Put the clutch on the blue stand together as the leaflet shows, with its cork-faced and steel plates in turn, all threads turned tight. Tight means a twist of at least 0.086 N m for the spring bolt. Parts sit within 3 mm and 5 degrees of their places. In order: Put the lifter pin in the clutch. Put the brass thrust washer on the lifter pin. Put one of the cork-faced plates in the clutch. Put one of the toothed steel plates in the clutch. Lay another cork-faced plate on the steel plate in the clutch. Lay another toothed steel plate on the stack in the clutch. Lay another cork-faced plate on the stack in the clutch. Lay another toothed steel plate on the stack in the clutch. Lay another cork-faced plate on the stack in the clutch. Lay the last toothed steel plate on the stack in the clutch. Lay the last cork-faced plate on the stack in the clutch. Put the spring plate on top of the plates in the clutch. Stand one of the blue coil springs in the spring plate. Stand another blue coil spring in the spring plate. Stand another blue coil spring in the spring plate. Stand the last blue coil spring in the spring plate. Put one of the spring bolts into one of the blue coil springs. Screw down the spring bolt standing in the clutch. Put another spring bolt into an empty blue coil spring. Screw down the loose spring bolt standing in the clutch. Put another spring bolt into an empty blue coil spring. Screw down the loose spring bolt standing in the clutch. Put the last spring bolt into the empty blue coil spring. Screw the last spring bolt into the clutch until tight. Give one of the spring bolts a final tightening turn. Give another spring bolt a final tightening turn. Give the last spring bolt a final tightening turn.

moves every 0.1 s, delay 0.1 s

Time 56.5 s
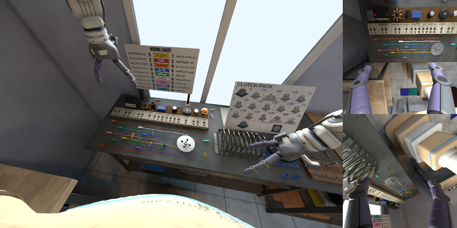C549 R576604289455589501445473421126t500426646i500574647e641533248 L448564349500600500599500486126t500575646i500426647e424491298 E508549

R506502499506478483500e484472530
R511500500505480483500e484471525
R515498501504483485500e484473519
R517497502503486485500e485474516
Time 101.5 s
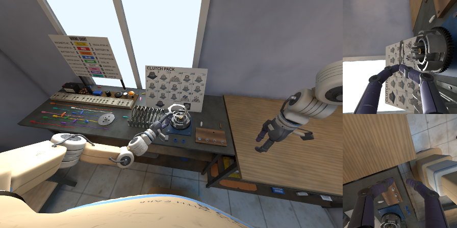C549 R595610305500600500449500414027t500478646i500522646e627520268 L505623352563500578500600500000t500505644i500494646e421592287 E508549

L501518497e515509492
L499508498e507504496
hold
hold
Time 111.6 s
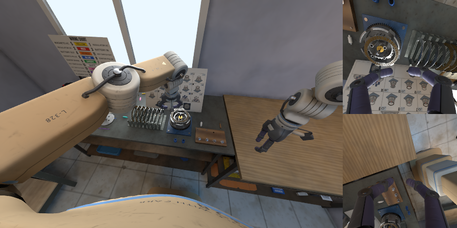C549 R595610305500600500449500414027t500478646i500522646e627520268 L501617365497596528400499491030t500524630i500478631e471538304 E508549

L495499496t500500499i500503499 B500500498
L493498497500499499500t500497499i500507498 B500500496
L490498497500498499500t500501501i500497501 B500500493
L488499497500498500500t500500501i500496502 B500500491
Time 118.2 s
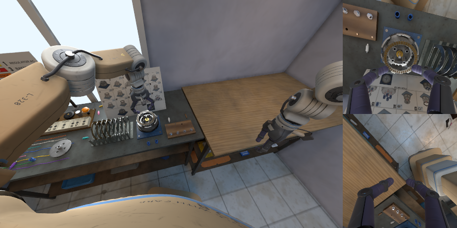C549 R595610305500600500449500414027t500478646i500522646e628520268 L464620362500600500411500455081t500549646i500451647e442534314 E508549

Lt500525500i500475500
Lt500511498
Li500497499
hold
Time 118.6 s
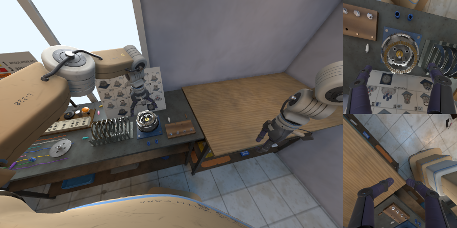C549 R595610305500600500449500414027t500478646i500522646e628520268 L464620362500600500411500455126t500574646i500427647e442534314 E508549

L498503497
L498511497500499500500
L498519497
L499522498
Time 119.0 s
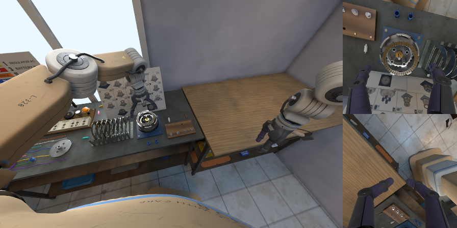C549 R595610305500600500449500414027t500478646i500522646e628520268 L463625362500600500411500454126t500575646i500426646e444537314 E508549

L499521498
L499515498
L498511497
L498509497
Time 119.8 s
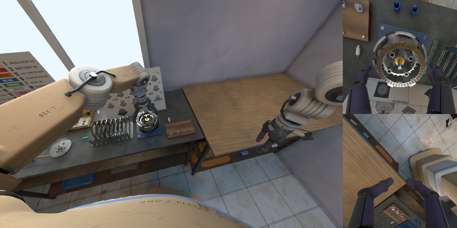C549 R595610305500600500449500414027t500478646i500522646e628520268 L464635362500600500411500454126t500574646i500427647e448545312 E508549

Lt500491501i500505501
Lt500495502i500507503
L498499497t500496500i500504500
hold
Li500498499
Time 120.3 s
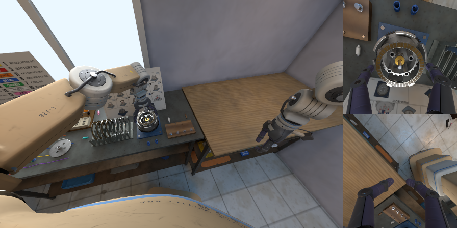C549 R595610305500600500449500414027t500478646i500522646e628520268 L463635362500600500411500454117t500567647i500433647e448545312 E508549

Lt500501500i500501501
Lt500497502i500508503
Lt500491502i500516503
hold
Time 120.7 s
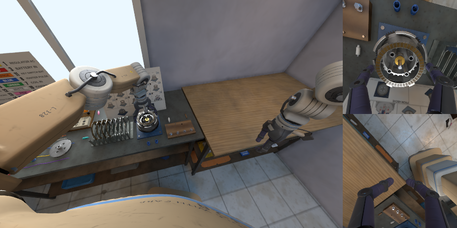C549 R595610305500600500449500414027t500478646i500522646e628520268 L463635362500600500411500454115t500566647i500435648e448545312 E508549

hold
Li500513502
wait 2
L498494496
L498491496500501500500
L498491495500503500500
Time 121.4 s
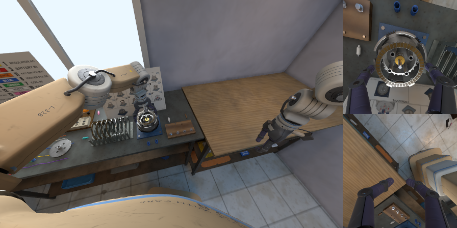C549 R595610305500600500449500414027t500478646i500522646e628520268 L463633362500600500411500454115t500566647i500435648e447544313 E508549

L500494493500506500500
L501496492500510500500
L501498491500512500500
L501499491500512500500
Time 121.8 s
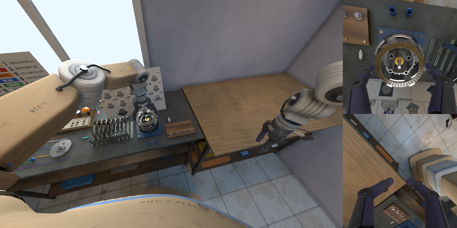C549 R595610305500600500449500414027t500478646i500522646e628520268 L464632360500600500406500467115t500566647i500435648e443541314 E508549

L501499491500511500500
L500498494500507499500
L499498496
hold
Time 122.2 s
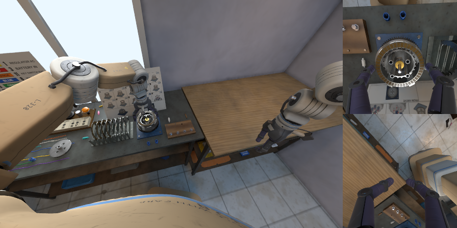C549 R595610305500600500449500414027t500478646i500522646e628520268 L465632359500600500403500477115t500566647i500435648e441540314 E508549

hold
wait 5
L499502498
L499505498
L499506498
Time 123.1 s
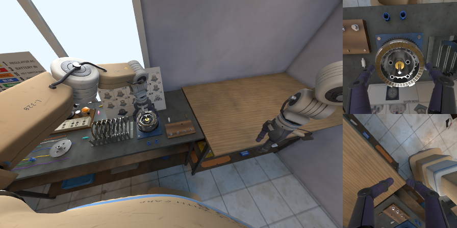C549 R595610305500600500449500414027t500478646i500522646e628520268 L465633359500600500403500477115t500566647i500435648e441541314 E508549

L499506498
L499507497
L499506497
L498506498
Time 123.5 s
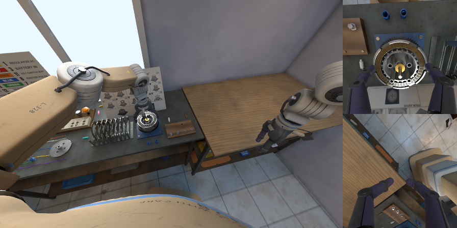C549 R595610305500600500449500414027t500478646i500522646e628520268 L465637359500600500403500477115t500566647i500435648e443543313 E508549

L498506498
L499507497
L497506497t500493501i500513502
L496503497i500512501
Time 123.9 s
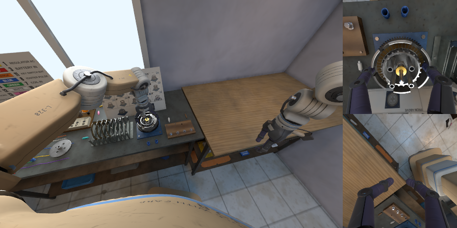C549 R595610305500600500449500414027t500478646i500522646e627520268 L466640359500600500403500477104t500559648i500438648e444546313 E508549

Lt500496500i500512501
L496501497t500496500i500513501
hold
Lt500498500i500511501
Lt500502501i500505502
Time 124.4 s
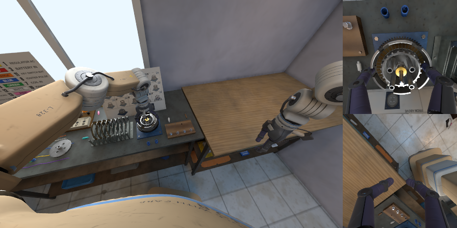C549 R595610305500600500449500414027t500478646i500522646e627520268 L465640359500600500403500477103t500558647i500438647e444546313 E508549

Lt500509500i500496501
Lt500514499i500490500
Lt500513498i500490499
L498499498500500500500t500509498i500492498
Lt500503499i500497499
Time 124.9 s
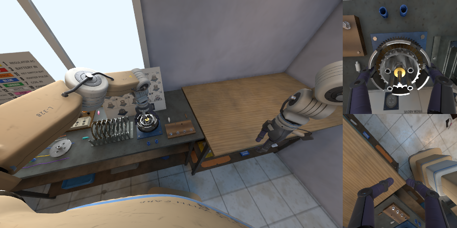C549 R595610305500600500449500414027t500478646i500522646e628520268 L465640359500600500403500477126t500572646i500428647e445546313 E508549

L500498497
Lt500499500i500501500
hold
L498498497
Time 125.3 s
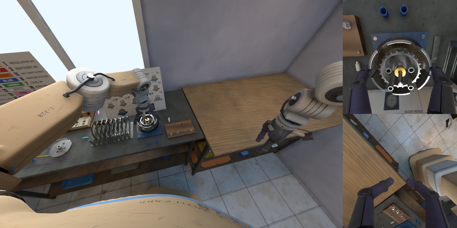C549 R595610305500600500449500414027t500478646i500522646e628520268 L465640359500600500403500477126t500574646i500427647e445546313 E508549

L498497497
L498496497
L498491497
L498485498
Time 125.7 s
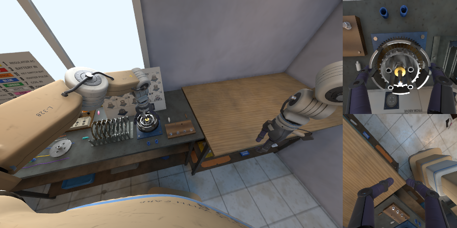C549 R595610305500600500449500414027t500478646i500522646e628520268 L465639359500600500403500477126t500574646i500427647e444545313 E508549

L499481498
L499480497
L498474497
L498468497
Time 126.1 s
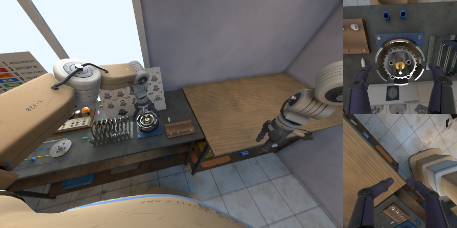C549 R595610305500600500449500414027t500478646i500522646e628520268 L465630359500600500403500477126t500574646i500427647e441539314 E508549

L498468497
L498474495t500494500i500506500
L495479488t500487500i500512500e487484500
L494483479t500488500i500512500e476483500
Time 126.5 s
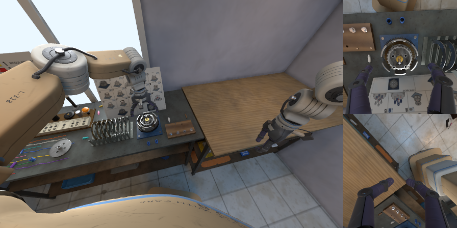C549 R595610305500600500449500414027t500478646i500522646e627520268 L465619357500600501403500477117t500567646i500433647e435531314 E508549

L492482471t500491500i500511500e471482498
L491480467t500494500i500511500e473476495
L492482470t500495500i500511500e479477494
L494487477t500495500i500511500
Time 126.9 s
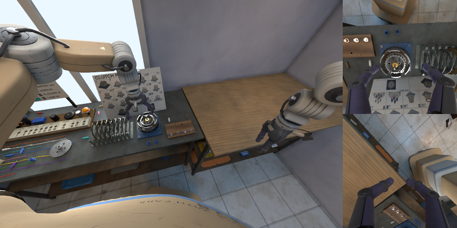C549 R595610305500600500449500414027t500478646i500522646e628520268 L462612345500600501403500477092t500557646i500447647e423521312 E508549

L497492488t500494500i500511500
Lt500492500i500512500
Lt500492500i500512500
Lt500492500i500512500
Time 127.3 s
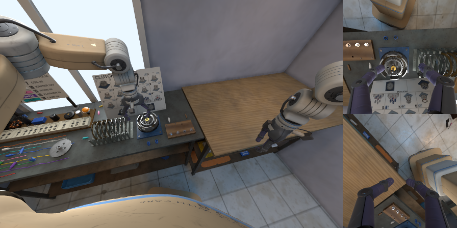C549 R595610305500600500449500414027t500478646i500522646e628520268 L461610342500600500403500477071t500548646i500461647e421520312 E508549

Lt500492500i500512500
Lt500492500i500512500
Lt500490500i500513500
L500499500t500488500i500513500
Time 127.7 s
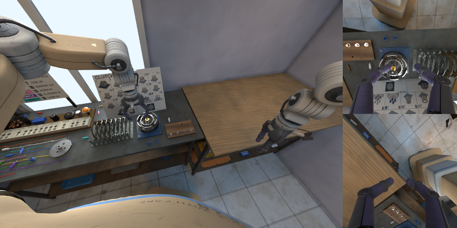C549 R595610305500600500449500414027t500478646i500522646e628520268 L461610342500600500403500477047t500538646i500475647e421520312 E508549

Lt500488500i500513500
Lt500488500i500506500
Lt500488500i500506500
Lt500488500
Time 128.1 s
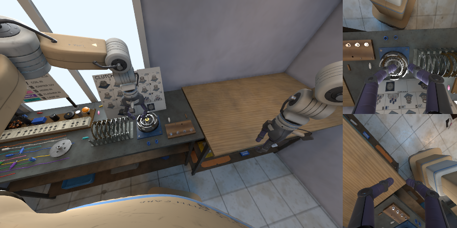C549 R595610305500600500449500414027t500478646i500522646e628520268 L461610343500600500403500477023t500525646i500485647e422520312 E508549

Lt500497499i500507498
Lt500488495i500521491
L498499494500502500500t500497499i500504498
L497499486500508500500t500488496i500512494
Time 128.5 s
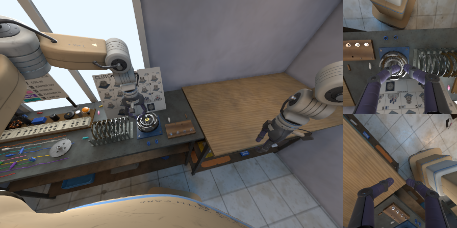C549 R595610305500600500449500414027t500478646i500522646e628520268 L461610342500600500402500478000t500512644i500498643e421520312 E508549

L496498477500515500500t500502502i500490504
L495498469500520500500t500501502
L495499468500521500500
L496499475499516500500
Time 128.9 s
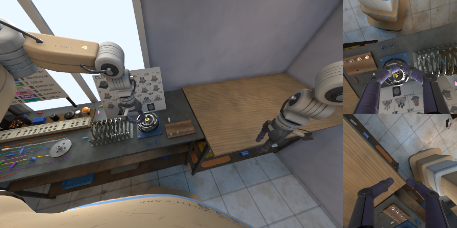C549 R595610305500600500449500414027t500478646i500522646e628520268 L460610331500600501400500504006t500513646i500490646e415519310 E508549

L497499483499510500500
L498499492499505500500i500499500
hold
L500499498500500500500
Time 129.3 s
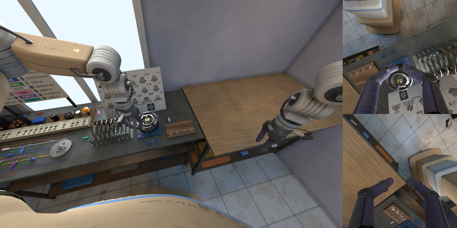C549 R595610305500600500449500414027t500478646i500522646e628520268 L459610327500600500401500513007t500513646i500488647e414518310 E508549

hold
L499499499
hold
hold
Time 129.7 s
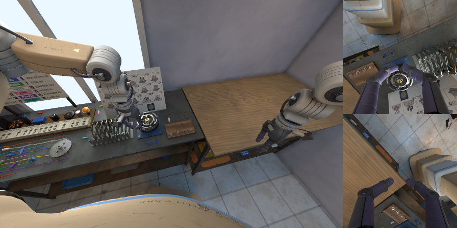C549 R595610305500600500449500414027t500478646i500522646e628520268 L459610327500600500401500513008t500513646i500488647e413518310 E508549

B500500508
B500499522
B499499539
B499498553
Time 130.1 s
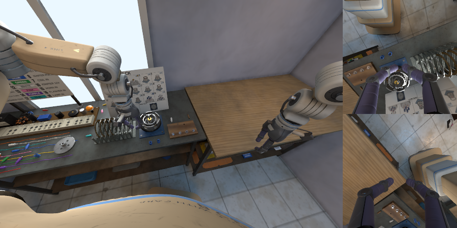C549 R595610305500600500449500414027t500478646i500522646e627520268 L459610327499600500401499513008t500513646i500488647e413518309 E508549

B499498563
B500498566
B500498568
B499498563
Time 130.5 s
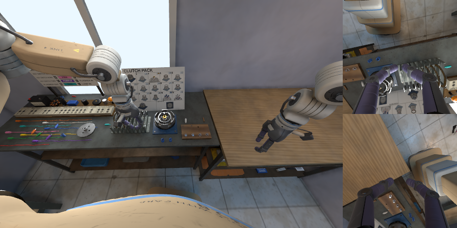C549 R595610305500600500449500414027t500478646i500522646e628520268 L459610327500600500401500513008t500513646i500488647e413518309 E508549

B499498552
B499499539
B500500521
hold
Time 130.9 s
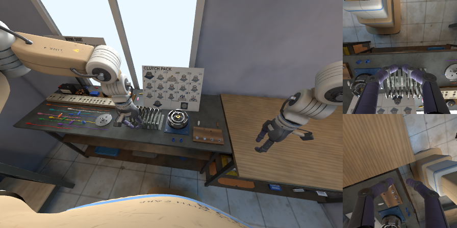C549 R595610305500600500449500414027t500478646i500522646e628520267 L459610327500600500401500513008t500513646i500488647e414518310 E508549

hold
hold
hold
hold
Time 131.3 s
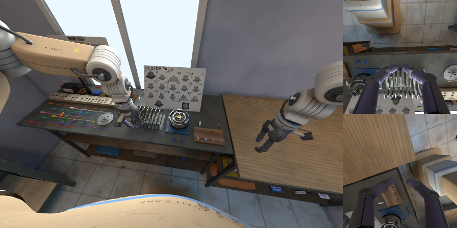C549 R595610305500600500449500414027t500478646i500522646e628520268 L459610327500600500401500513008t500513646i500488647e413518310 E508549

hold
L508504509507500499500
L517511521514500498500
L527518532521500497500
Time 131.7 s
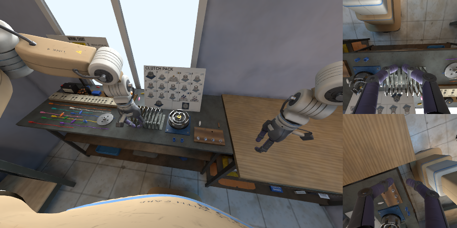C549 R595610305500600500449500414027t500478646i500522646e628520268 L463612332501600510401500513008t500513646i500488647e416520311 E508549

L534522540527501496500
L536523542529501495500
L532521539527500496500e531525506
L526517532523500496500
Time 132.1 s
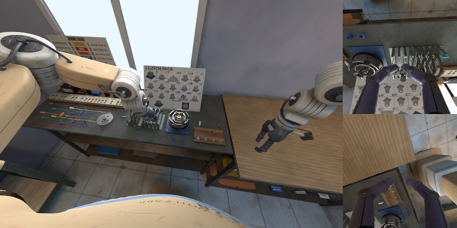C549 R595610305500600500449500414027t500478646i500522646e627520268 L475621348505591541401500514008t500513646i500488647e424527313 E508549

L518511522517500497500
L508505510509500498500
hold
hold
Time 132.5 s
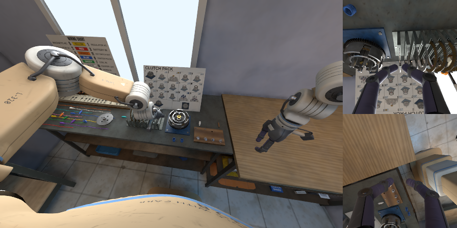C549 R595610305500600500449500414027t500478646i500522646e627520268 L482625356508581558401500514008t500513646i500488647e433534314 E508549

L499499499
L499500500
L500504503
L500509507
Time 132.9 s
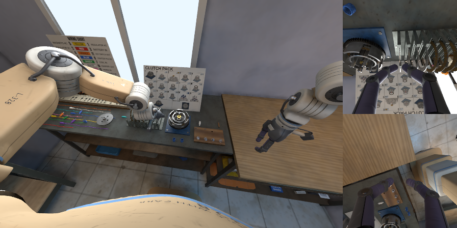C549 R595610305500600500449500414027t500478646i500522646e628520268 L482626357508581558401500514008t500513646i500488647e433535315 E508549

L500511508
L500510508501501500500t500495500i500505500
L500505504
Lt500495500i500505500
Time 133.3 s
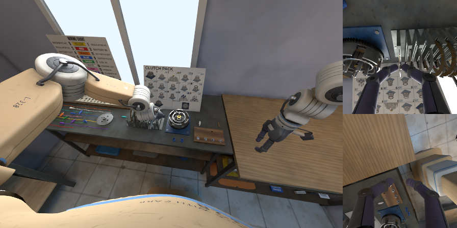C549 R595610305500600500449500414027t500478646i500522646e628520268 L483630361508581558401499514001t500509646i500491647e434539314 E508549

Lt500497500
Lt500489495i500517492
L498499499t500479487i500532479
Lt500472480i500541467
Lt500473481i500539469
